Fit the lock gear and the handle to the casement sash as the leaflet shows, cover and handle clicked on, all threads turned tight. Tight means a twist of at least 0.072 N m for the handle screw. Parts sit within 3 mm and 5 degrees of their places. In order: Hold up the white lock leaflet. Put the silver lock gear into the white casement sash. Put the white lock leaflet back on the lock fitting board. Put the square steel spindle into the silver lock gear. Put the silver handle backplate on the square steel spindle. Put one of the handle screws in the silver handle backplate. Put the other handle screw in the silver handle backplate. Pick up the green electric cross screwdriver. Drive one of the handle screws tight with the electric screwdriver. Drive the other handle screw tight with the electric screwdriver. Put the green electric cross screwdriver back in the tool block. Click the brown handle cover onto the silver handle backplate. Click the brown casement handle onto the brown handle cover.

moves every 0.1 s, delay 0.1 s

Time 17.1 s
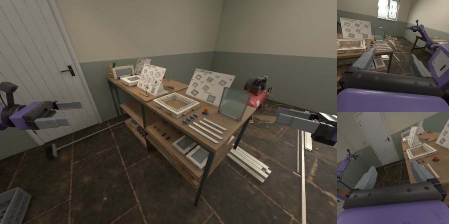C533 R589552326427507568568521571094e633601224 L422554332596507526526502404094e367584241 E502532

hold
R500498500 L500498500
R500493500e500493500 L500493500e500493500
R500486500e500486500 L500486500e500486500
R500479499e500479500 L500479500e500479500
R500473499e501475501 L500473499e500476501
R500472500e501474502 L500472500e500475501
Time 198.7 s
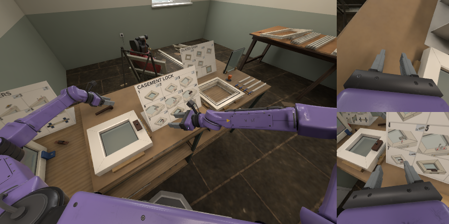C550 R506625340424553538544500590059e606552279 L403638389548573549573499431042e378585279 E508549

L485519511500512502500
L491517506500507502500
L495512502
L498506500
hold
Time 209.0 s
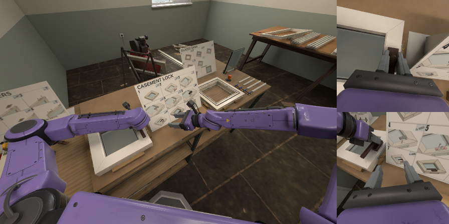C550 R506625340424553538544500590059e606551279 L453638346469581549585500553023e390586295 E508549

L499497499
L500496499
L500495499
hold
hold
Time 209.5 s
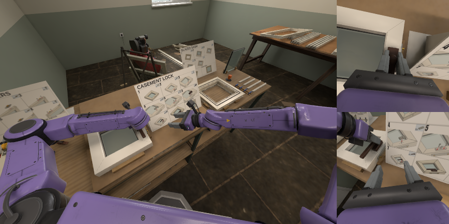C550 R506625340424553537544500590059e606551279 L454638345470582548585500553023e390585295 E508549

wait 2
L500498499
L500499499
L500500499
L500500499
hold
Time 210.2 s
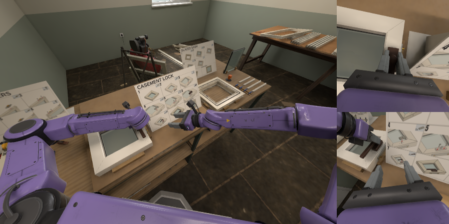C550 R506625340424553538544500590059e606551279 L453638346469582548585501553023e390585295 E508549

L500499499500500500516
hold
hold
hold
hold
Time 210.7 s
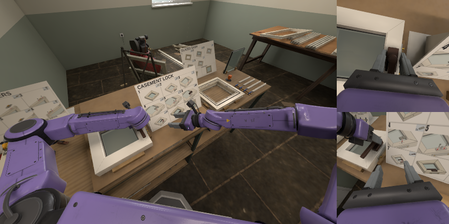C550 R506625340424553538544500590059e606551279 L454638346469582548585501553039e390585295 E508549

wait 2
L500497499
L500492499
L499484499
L499476497
L499467492
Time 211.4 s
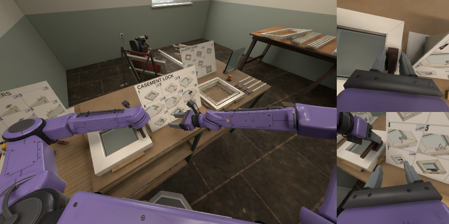C550 R506625340424553538544500590059e606551279 L453634345469582548585501553039e390583295 E508549

L498460487
L497454483
L497452480
L497454480
L497459481
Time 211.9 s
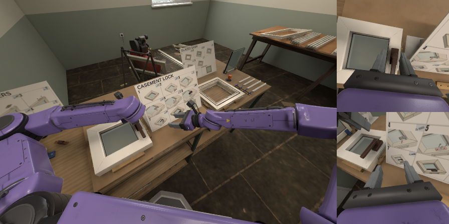C550 R506625340424553538544500590059e606551279 L452614338470582549585500553039e387573292 E508549

L498468485
L499478490
L499489495
hold
hold
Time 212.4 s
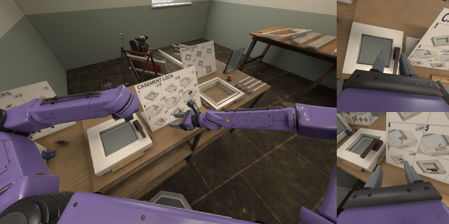C550 R506625340424553538544500590059e606551279 L452603333469582548585500553039e387568291 E508549

hold
hold
hold
hold
hold
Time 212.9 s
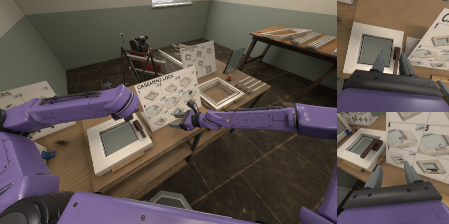C550 R506625340424553538544500590059e606551279 L452603333469582548585501553039e387568291 E508549

hold
hold
hold
hold
hold
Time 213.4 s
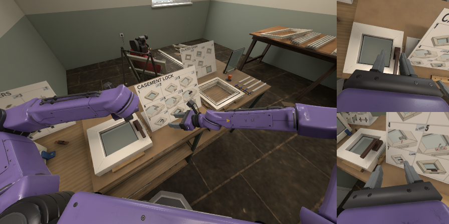C550 R506625340424553538544500590059e606551279 L452603333469582548585501553039e387568291 E508549

done
